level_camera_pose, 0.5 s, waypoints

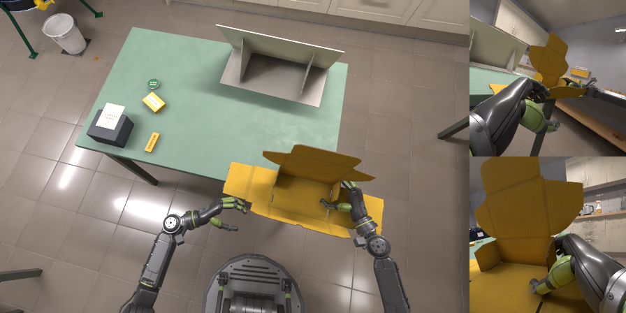R 289 881 192, -68 50 53, 28 -49 82, 77, tips 26 1 122, 21 93 126, 4 93 125, -12 94 122, -27 94 107. L -24 888 91, 90 33 -28, -42 50 -76, 56, tips 15 -11 124, 21 -82 125, 4 -83 125, -13 -83 121, -28 -84 109. Base. Camera 909, -4 94 34, 100 4 0
R572720298432550553528451582077t500500500i500500500m500500500r500500500l500500500 L494722273590533472458550424056t500500500i500500500m500500500r500500500l500500500 B500500500

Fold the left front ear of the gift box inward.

R572723298434552554526449582084t470492496i501498499 L504718278591533474460547421056i501500501m500501501
